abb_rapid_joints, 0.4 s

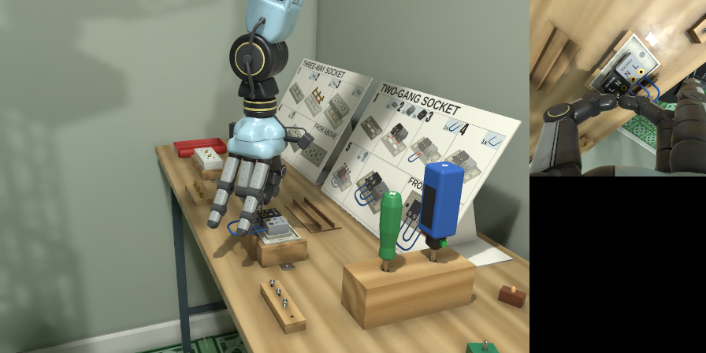R joints 21 76 16 115 56 -19 98, 526 -29 82, 1 0 -100, -98 -19 -1, 2, tips 0 -14 158, 30 110 169, 0 11 160, -30 111 168. Torso joints 885. Camera -110 -606 459, 70 62 -35, 66 -75 0
MoveAbsJ [20.5,76.4,16.4,114.7,56.2,-19.0,97.9], vmax, fine, tool0;
g_MoveTo 1.5;
Set_thumb [0.0,-14.2,158.2];
Set_index [30.3,109.9,168.9];
Set_middle [0.0,10.6,160.4];
Set_ring [-30.3,111.3,167.9];
Set_torso [885.4];

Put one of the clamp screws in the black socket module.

MoveAbsJ [20.5,76.9,16.4,114.2,56.0,-19.1,97.9], vmax, fine, tool0;
g_MoveTo 0.0;
Set_thumb [0.0,-11.4,157.0];
Set_index [30.3,116.1,164.3];
Set_middle [0.0,7.2,157.9];
Set_ring [-30.3,116.0,164.1];
